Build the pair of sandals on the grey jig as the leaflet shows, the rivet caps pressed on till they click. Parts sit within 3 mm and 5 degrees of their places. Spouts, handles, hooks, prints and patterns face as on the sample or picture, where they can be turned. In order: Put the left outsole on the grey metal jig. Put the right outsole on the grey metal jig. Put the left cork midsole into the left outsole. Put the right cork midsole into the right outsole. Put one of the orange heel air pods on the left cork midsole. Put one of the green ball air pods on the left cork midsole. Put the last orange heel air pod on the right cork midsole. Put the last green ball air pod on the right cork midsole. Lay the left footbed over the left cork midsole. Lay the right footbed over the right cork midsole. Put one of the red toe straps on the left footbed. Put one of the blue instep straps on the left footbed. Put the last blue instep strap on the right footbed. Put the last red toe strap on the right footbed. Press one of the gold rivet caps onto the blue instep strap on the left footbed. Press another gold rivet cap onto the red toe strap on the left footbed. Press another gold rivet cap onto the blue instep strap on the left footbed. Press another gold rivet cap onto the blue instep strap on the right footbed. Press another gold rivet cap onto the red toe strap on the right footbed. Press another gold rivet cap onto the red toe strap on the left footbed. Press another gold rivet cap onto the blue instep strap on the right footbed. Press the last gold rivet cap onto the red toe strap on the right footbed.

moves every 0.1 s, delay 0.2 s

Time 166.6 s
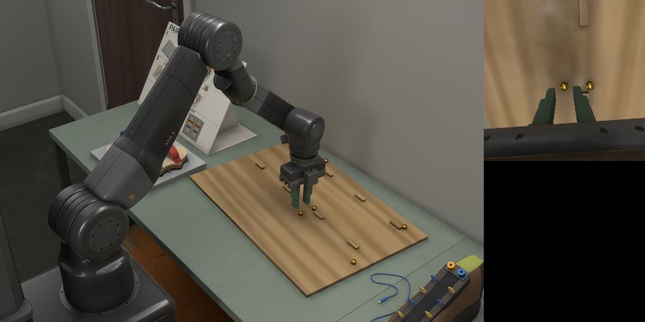C533 R543752587499600500584500554025e489624557

hold
R499504499
R499513500500500499500
R499517500
R499514500
R499509499500500500475
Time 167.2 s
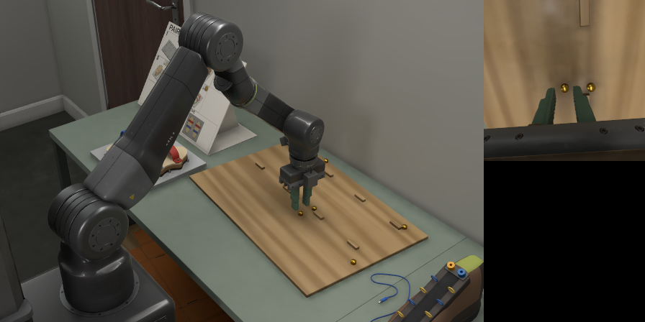C533 R543757587500600500584500554025e491627558

R499504499
hold
hold
hold
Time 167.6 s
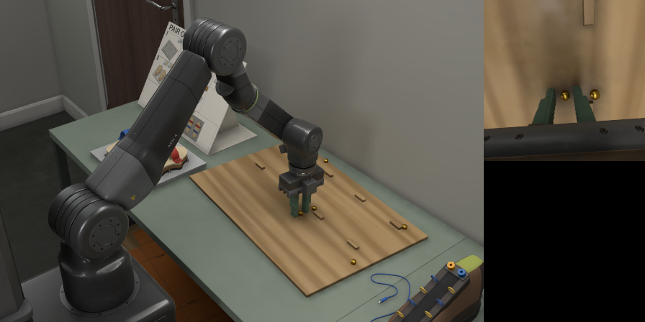C533 R543760587500600500584500554025e492629559

hold
hold
hold
R499489500
R497477501
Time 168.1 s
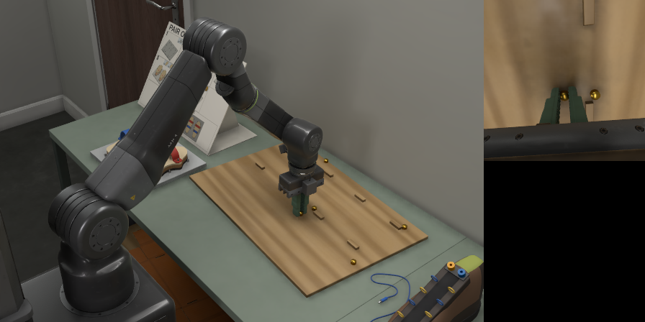C533 R543759587500600500584500554012e492629559

R487465506
R475459512
R462462519500499500500
R454470524
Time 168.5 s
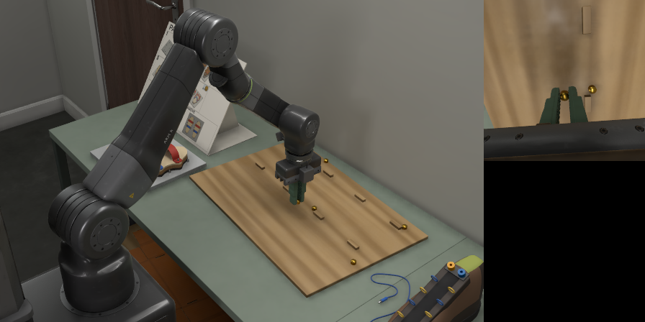C533 R535744591501600500584499554012e484619556

R449479527500498501500
R447485528500498501500
R445490529500498500500
R445493528500498500500
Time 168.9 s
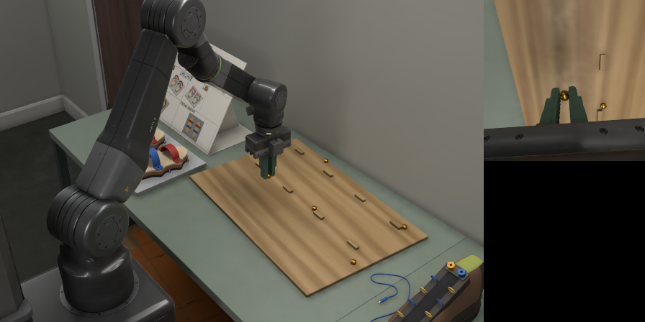C533 R516736602500600500583500556012e468611557

R445495528501498501500
R445497528501498501500
R445498529
R446499529500498501500
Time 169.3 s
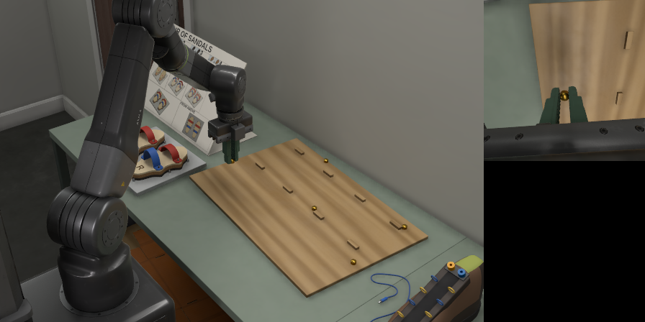C533 R492734615500600500581500558012e454609561

R446499528
R445499528501498500500
R445499528501498500500
R446500528500498501500
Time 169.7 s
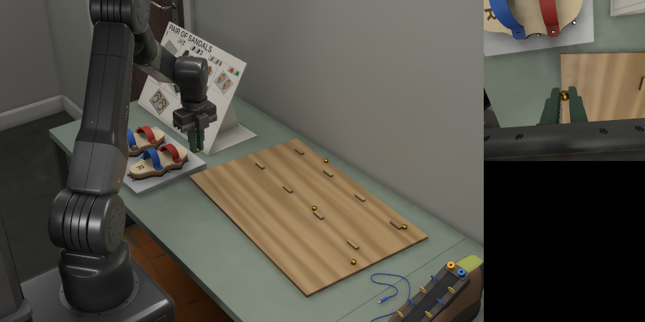C533 R465734629501600500579499561012e441610566

R446503528
R447508527501499501500
R453517524501499500500
R463525519
